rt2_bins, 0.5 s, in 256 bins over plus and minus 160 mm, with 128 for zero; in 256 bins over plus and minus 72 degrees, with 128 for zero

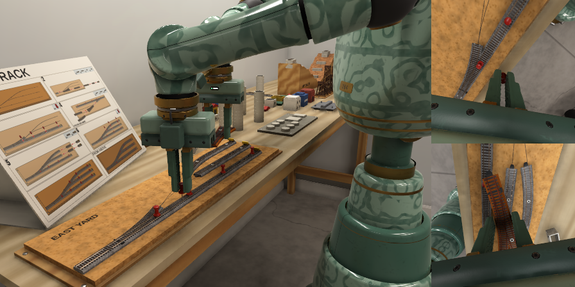R 477 44 84, 0 0 -100, 91 -41 0, 29. L 578 273 68, 0 0 -100, -94 34 0, 9. Base. Camera 599 822 318, -14 -94 -31, -99 15 -3

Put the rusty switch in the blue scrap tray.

0 128 128 128 128 128 128 254 128 128 128 128 128 128 254 64 49 131
